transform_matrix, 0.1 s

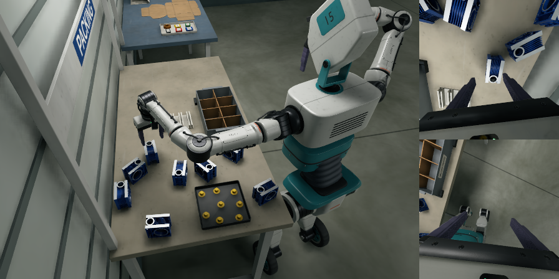R 329 -173 329, 0 0 -100, 0 -100 0, 128. L 409 645 122, 20 2 -98, -10 100 0, 80. Base. Camera -564 810 1038, 65 -30 -70, -44 -90 -1
right matrix: 1.000 0.000 0.002 0.329 0.000 -1.000 0.002 -0.173 0.002 -0.002 -1.000 0.329; gripper: 0.128
left matrix: -0.975 -0.098 0.198 0.409 -0.097 0.995 0.017 0.645 -0.199 -0.003 -0.980 0.122; gripper: 0.080
base: 0.000 0.000 0.000

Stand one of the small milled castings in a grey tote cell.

right matrix: 1.000 0.000 0.001 0.330 0.000 -1.000 0.001 -0.173 0.001 -0.001 -1.000 0.329
left matrix: -0.995 0.032 0.092 0.407 0.032 0.999 -0.003 0.653 -0.092 -0.001 -0.996 0.119
